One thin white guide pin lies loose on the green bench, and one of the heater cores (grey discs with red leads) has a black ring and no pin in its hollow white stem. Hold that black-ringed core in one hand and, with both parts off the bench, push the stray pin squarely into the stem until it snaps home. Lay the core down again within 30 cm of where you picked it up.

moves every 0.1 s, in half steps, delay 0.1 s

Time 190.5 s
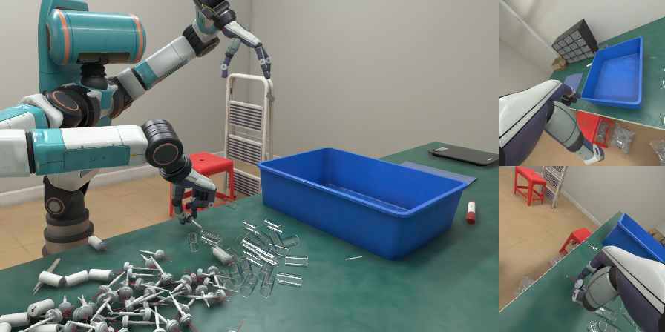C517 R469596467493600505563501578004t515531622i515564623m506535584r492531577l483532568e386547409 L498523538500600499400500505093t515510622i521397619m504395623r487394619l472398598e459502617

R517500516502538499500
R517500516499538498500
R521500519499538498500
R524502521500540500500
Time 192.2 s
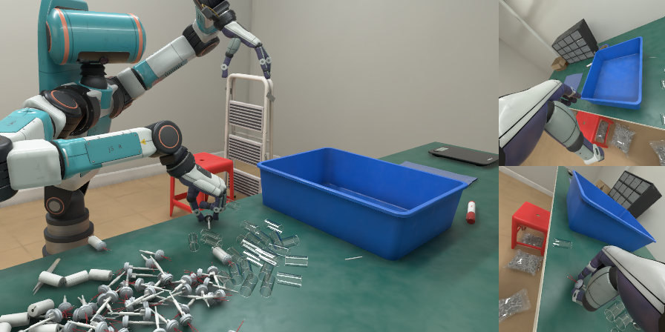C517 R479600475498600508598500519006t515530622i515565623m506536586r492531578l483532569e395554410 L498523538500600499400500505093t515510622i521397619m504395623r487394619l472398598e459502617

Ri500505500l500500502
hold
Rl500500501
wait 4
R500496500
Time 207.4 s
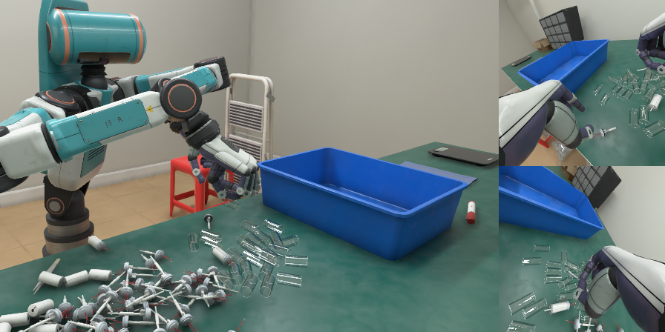C517 R496576437499600499600501498000t517541603i520551602m506534580r492529572l483528567e395550410 L480579482507592462402500483013t515475622i515430623m507464587r491469578l481468570e472529574

R467500501502480499500 L496534487496498500500e504546485
R476496501500486500500 L496520493497498499500e501526488
L497510495e500508496
R497500499 L499504498
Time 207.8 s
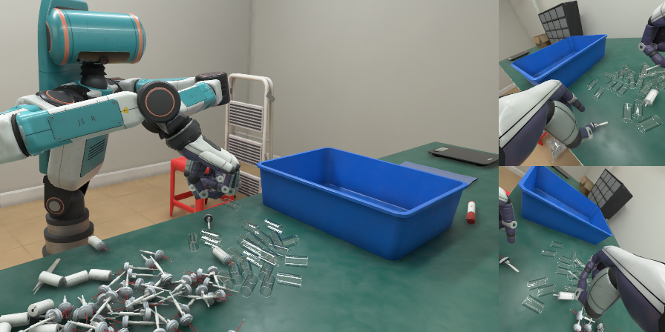C517 R486576438500600500598500518000t517541603i520551602m506534580r492529572l483528567e386546409 L478587477508591459402500481013t515475622i515430623m507464587r491469578l481468570e473539571

hold
hold
hold
hold
L500506500
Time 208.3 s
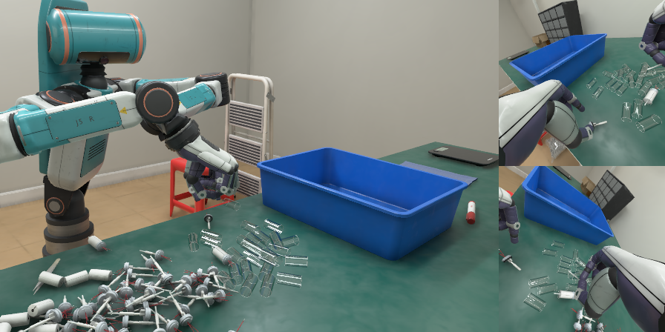C517 R486576437500600500598500519000t517541603i520551602m506534580r492529572l483528567e386546409 L478588477508591459402500481013t515475622i515430623m507464587r491469578l481468570e473539570

L501516497500502500500e503526501
L501530493500506500500e504550498
L501538493500506500500e503560501
L500538496e501558502
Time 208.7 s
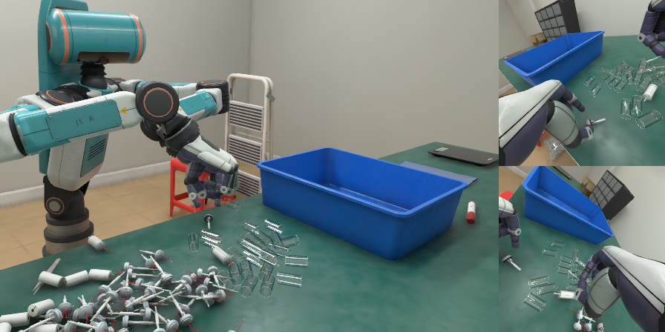C517 R486576437500600500598500519000t517541603i520551602m506534580r492529572l483528567e386546409 L478593476507591459401500483013t515475622i515430623m507464587r491469578l481468570e473544570

L499532498e499542498
L500526500e499530503
L500518500e499526503
hold
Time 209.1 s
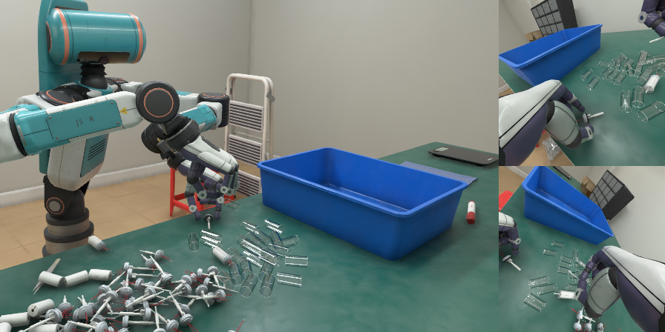C517 R486576437500600500598500519000t517541603i520551602m506534580r492529572l483528567e386546409 L479599476506591459401500484013t515475622i515430623m507464587r491469578l481468570e473554570

hold
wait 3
Lt500498500
Lt500495500i500504500
hold
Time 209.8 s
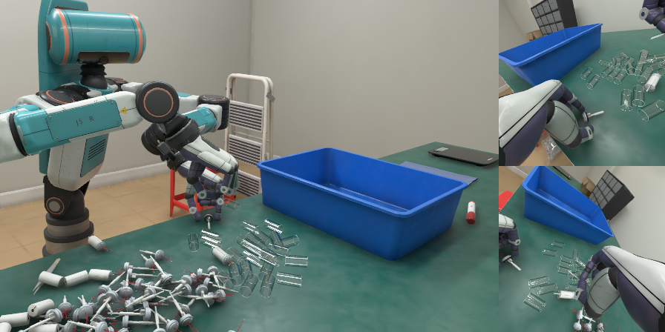C517 R486576437500600500598500519000t517541603i520551602m506534580r492529572l483528567e386546409 L479600476507591459401500484012t515474622i515430623m507464587r491469578l481468570e473556570

Lt500496500i500504500
Lt500496500i500505499
Li500505499
Lt500496500i500503500
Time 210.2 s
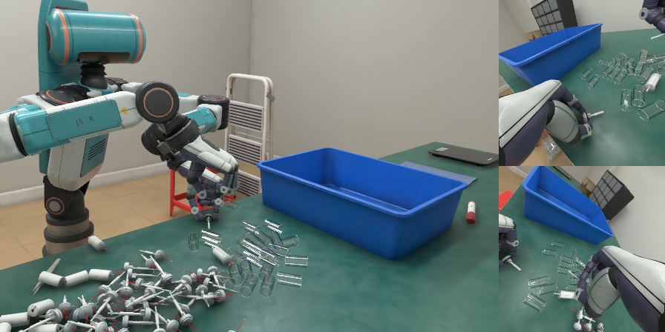C517 R486576437500600500598500519000t517541603i520551602m506534580r492529572l483528567e386546409 L479600476507591459401500484004t515469622i515436622m507464587r491469578l481468570e473556570

Lt500500499i500497501m500500499r500500499l501500500
Lt500500499i500497500m500500498r500500498l501500499
Lt500499500i500501500m500501498
Li500502500m500501498r500501498l501500499
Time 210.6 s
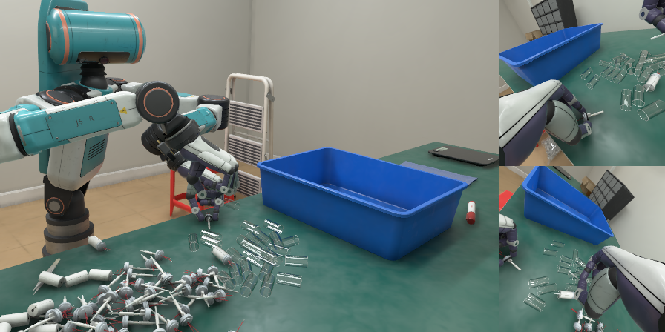C517 R486576437500600500598500519000t517541603i520551602m506534580r492529572l483528567e386546409 L478600476507591459401500484004t515468621i516435623m507464586r491469577l482468570e473556570

Lt500501501i500497501m500500501r500500501l500500501
Lt500499500i500498500r500500501
Lt500498500i500501500m500500501r500500499l501500500
Li500502500r500500499l501500500
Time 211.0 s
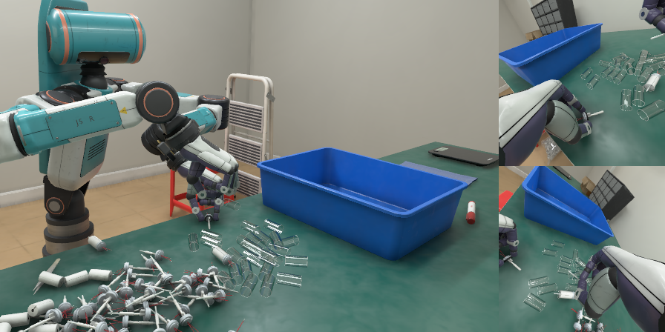C517 R486576437500600500598500519000t517541603i520551602m506534580r492529572l483528567e386546409 L478600476507591459401500484004t515468622i516433623m507464586r491469578l482468570e473556570

hold
hold
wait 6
Lt500501500
hold
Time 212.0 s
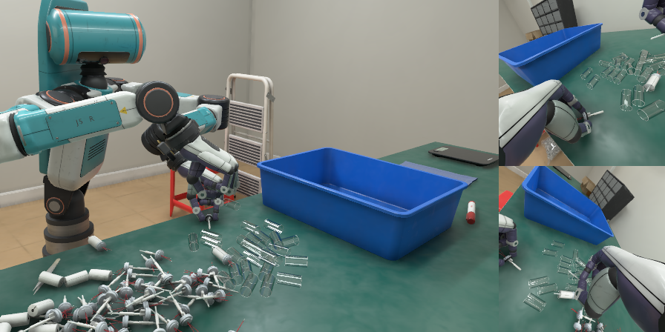C517 R486576437500600500598500519000t517541603i520551602m506534580r492529572l483528567e386546409 L478600476507591459401500484001t515466622i516435623m507465586r492469577l482468569e473556570

hold
Lt500502500
hold
hold
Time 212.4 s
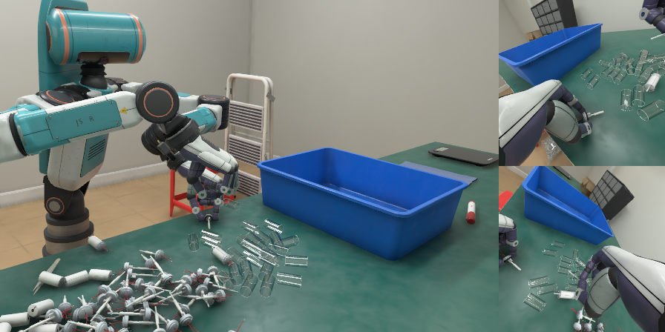C517 R486576437500600500598500519000t517541603i520551602m506534580r492529572l483528567e386546409 L479600476507591459401500484003t515468622i516435623m507465586r492469577l482468569e473556570

Lt500499500
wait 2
R499498503500496504500 L500484500
R499498503499494507500 L500468500t500499500
R499502507497492513500 L498458501
